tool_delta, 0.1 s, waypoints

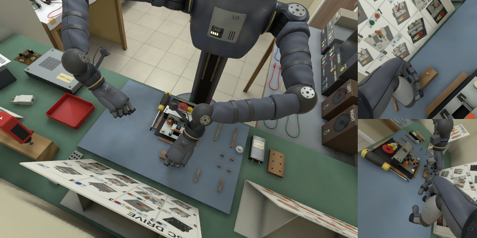R -151 599 402, 0 100 0, 91 0 -41, 17, tips 17 25 107, 17 70 108, 6 43 74, -10 40 66, -21 39 60. L 51 682 257, 0 100 0, 61 0 80, 0, tips 18 -35 106, 19 -54 108, 7 -44 67, -10 -41 60, -21 -41 54. Camera 708, 9 84 54, 99 -10 0

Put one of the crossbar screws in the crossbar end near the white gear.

R499500499501501500501t500500500i500500501m500500500r500500500l500501499 L500500491500500500501t500497499i501503498m500500500r500500500l500500500
